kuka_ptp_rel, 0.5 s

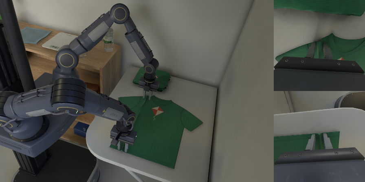R joints -11 59 14 95 -48 45 -31, 461 -25 775, 0 0 -100, -100 0 0, 24. L joints 27 42 5 96 -36 39 -86, 461 371 774, 0 0 -100, 100 -1 0, 25. Torso joints 486. Base. Camera 667 -640 1684, -20 74 -65, 94 32 8

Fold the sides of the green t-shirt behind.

R: PTP_REL {A1 0.52, A2 -0.11, A3 0.25, A4 0.10, A5 0.15, A6 -0.21, A7 -0.44}
R: GRIP(19.4)
L: PTP_REL {A1 0.11, A2 -0.10, A3 0.05, A4 0.19, A5 0.03, A6 -0.13, A7 -0.07}
L: GRIP(19.9)
